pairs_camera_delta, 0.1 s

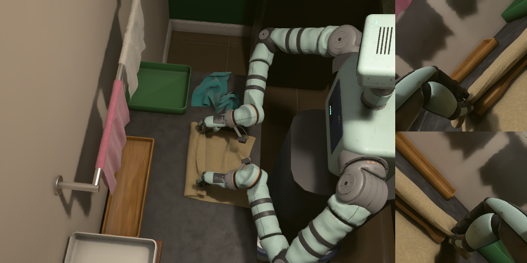R 21 1 1610, -41 41 81, -91 -26 -33, 1, tips 11 27 105, 16 40 105, 4 41 106. L 18 178 1516, -41 38 83, 91 26 33, 1, tips 13 -28 104, 19 -42 106, 4 -42 106. Base. Camera 1471, 2 -46 -89

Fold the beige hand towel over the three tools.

R: position x=+0 y=+0 z=+0 grip=-1 thumb thumb_x=+2 thumb_y=+7 thumb_z=-2 index index_x=+1 index_y=+3 index_z=+0 middle middle_x=+0 middle_y=+4 middle_z=-1 | L: position x=+0 y=+0 z=+0 grip=-1 thumb thumb_x=+0 thumb_y=-5 thumb_z=-2 index index_x=-1 index_y=-2 index_z=-1 middle middle_x=-1 middle_y=-4 middle_z=-2
